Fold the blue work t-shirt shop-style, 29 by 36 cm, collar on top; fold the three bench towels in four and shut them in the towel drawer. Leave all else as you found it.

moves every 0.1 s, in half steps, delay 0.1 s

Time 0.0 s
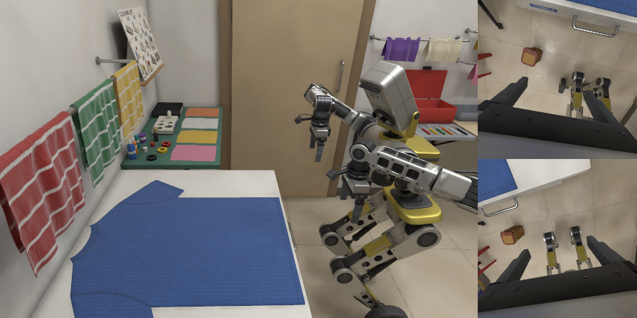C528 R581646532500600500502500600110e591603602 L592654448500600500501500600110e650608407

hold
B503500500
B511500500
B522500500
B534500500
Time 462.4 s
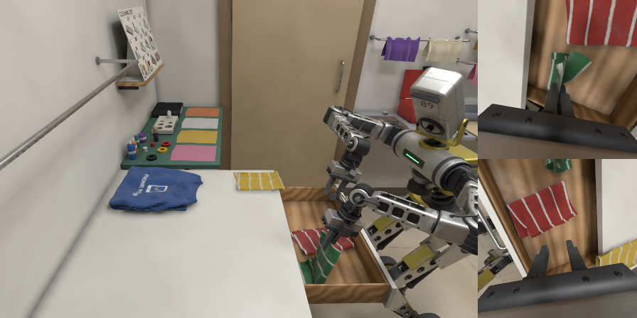C528 R591669492468595499405468497035e607617565 L574682435466594499594534503004e654633398

R499500502
hold
hold
hold
L504502501
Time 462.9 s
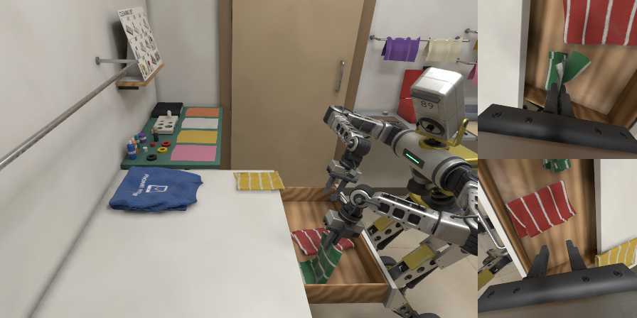C528 R591669492468595499405468497035e607617565 L575683435467595499594533502004e655633397

L509508501
L514514500500500497500
L517516500501498496500
L518518498502498494500
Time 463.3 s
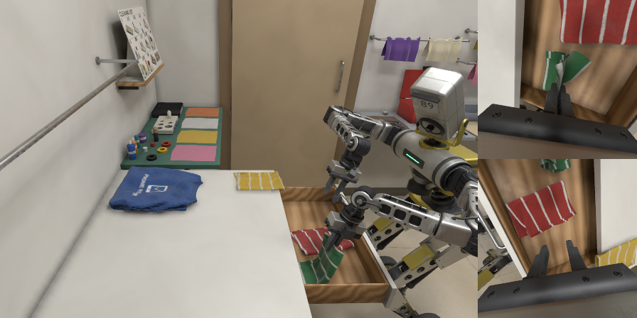C528 R591669492468595499405468497035e607617565 L577685435468595499595532502004e656634397

L520520499499500494500
L519520501499500494500
L519518501501500496500
L519518501501500496500
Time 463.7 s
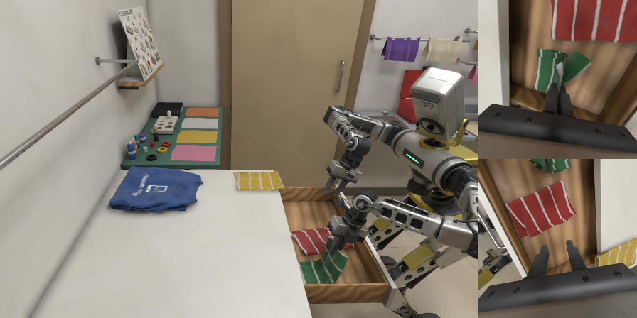C528 R591669492468595499405468497035e607617565 L582689435472596499596528503004e657635396

L517518500501500496500
L517518500501500496500
L519518501501500496500
L519518501499500494500
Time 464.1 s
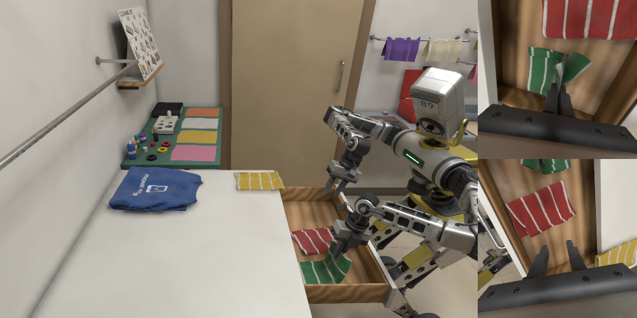C528 R591669492468595499405468497035e607617565 L586693435475597499597525503004e659636395

L519520501499500494500e504498498
L519520501501500496500
L517518500501500496500
L517520500502500494500
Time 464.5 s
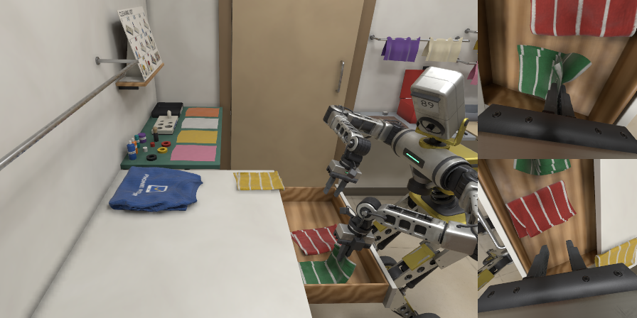C528 R591669492468595499405468497035e607617565 L590697435478598499598522503004e660637394

L519518501501500496500
L519518501501500496500
L517520500499500494500
L516520502499500494500
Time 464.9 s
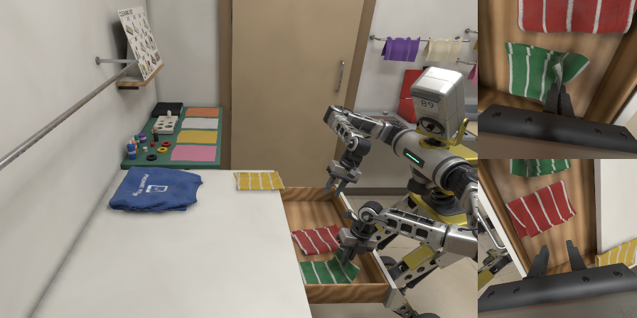C528 R591669492468595499405468497035e607617565 L593701435482598499598518503004e661638393

L516520502501500496500
L517520500501500496500
L516520499
L512516501500500497500
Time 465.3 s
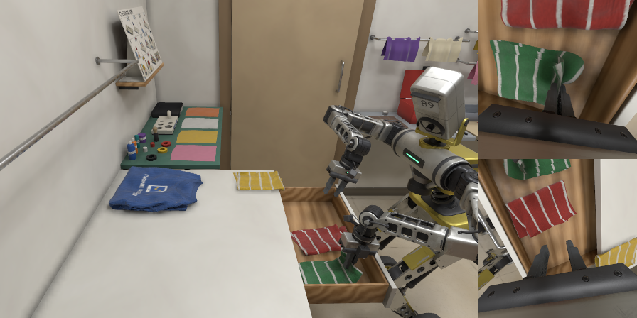C528 R591669492468595499405468497035e607617565 L597706435485599499599515503004e663640393

L509512501
hold
L503502500
hold
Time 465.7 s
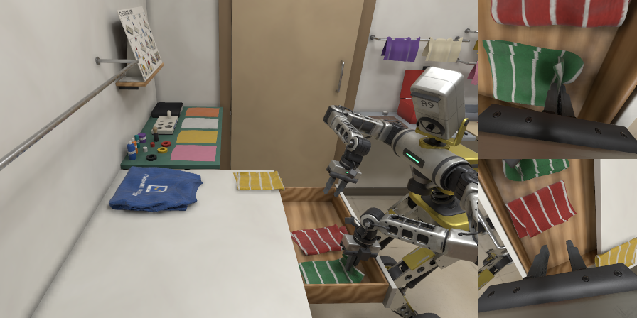C528 R591669492468595499405468497035e607617565 L599708436485599499599515503004e663640392

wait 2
R503506500498500499500 L503500500501500498510
R506514499500500497500 L507500500501500498511
R508522499500502493500 L510500500
R511526498501500491500 L512500501500500500510
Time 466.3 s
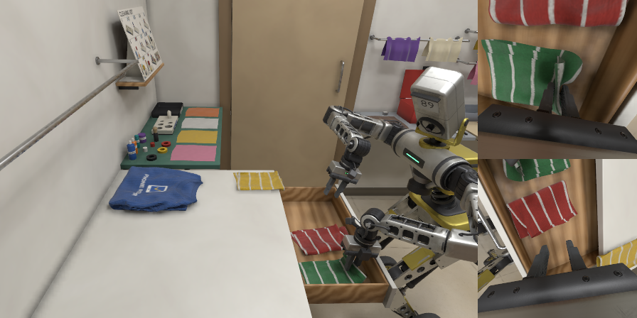C528 R591670492469595499405469497035e607617565 L599708436486599500599514503015e663641392

R513528499500500490500 L510500500
R514530498500500490500 L509500501500500500503
R513530499500500490500 L506498502
R513530499500500493500 L503494500
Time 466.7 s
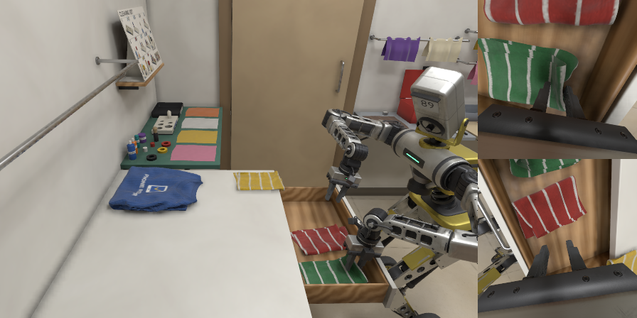C528 R594677492476597499403476498035e606621564 L602708436486599500599514503028e665641391

R513532499500500493500e498512499 L501482498
R513532499500500490500 L503474500
R512530501500500490500 L502468501
R512528501500500490500e497514500 L500464500e500480500
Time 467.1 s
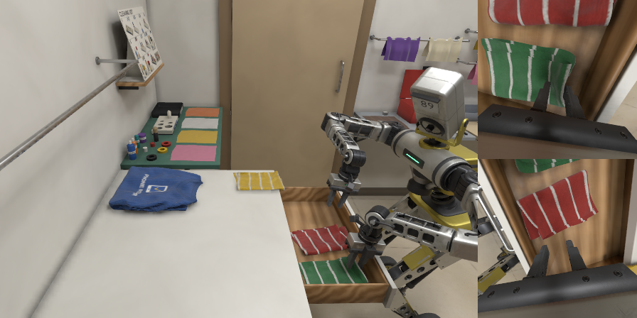C528 R597683492482598499402482498035e605625564 L602704436486599500599514503028e666640391

R510528500501500491500e498516496 L500464500
R508528499501500491500 L500466500
R508526499500500493500 L499468502499502502500
R507522500499500494500 L496468502499502504503
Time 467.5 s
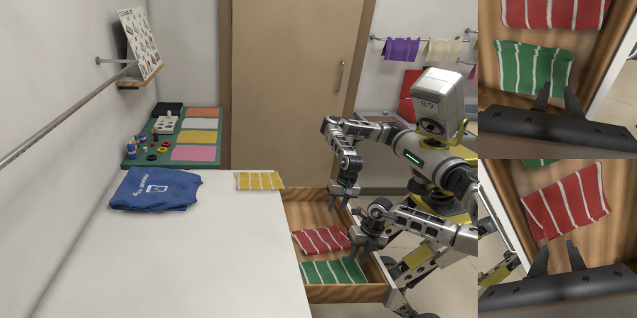C528 R599690492489599500401489497035e605629564 L602697436486599500599514503028e666637391

R507522500499500494500 L496470502501500506500
R506520499499500494500 L493468503
R506520499502500494500 L492468504499500504500
R506520499502500494500 L491470506499500504500
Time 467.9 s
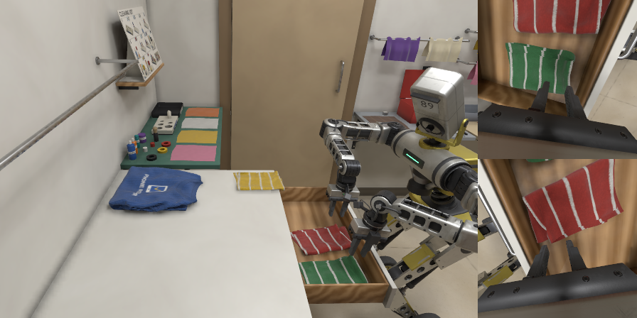C528 R600694492494600499400494498035e604632564 L601690436483599500598517503031e667635391

R506518499499500494500 L489470505499500504500
R504518501499500494500 L488470506499500504503
R502520501499500494500 L488470506501500506500
R503520500501500496500 L488470506501500506500
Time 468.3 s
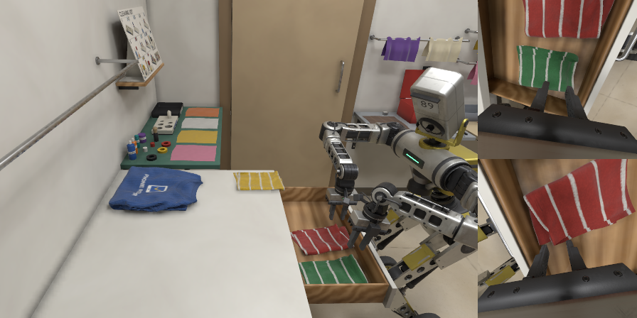C528 R601699492498600500400498497035e604635563 L599683437479598499598521503034e666633391

R502520501501500496500 L488472506500500507500
R500520500501500496500 L487474508500500507500
R500518500 L487474508500500507500
R500518500500500497500 L484472508499500509503
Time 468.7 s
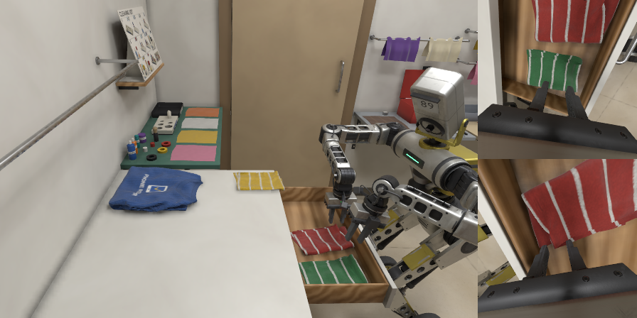C528 R602703492502600500400502498035e604638563 L597677439475597500597525503034e665631392

R500520500 L484474508499500509500e494484505
R500520500500500497500 L483476510499500509500
R500518500 L482476512500500510500
R500518500501500498500 L481476513501500508500
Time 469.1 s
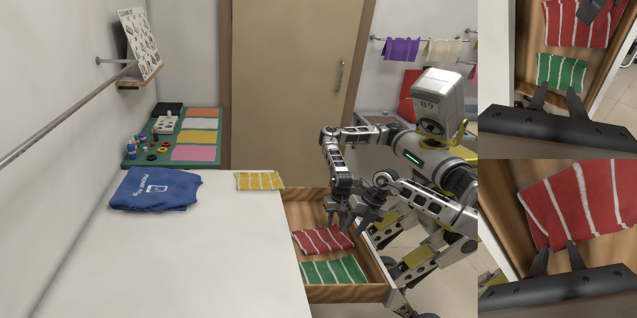C528 R602707492504600500400504497035e604641563 L593671441468595499595532502037e663628393

R500516500501500498500 L483482510501500506500
R500512500 L488488506499500504500
L495494504
hold
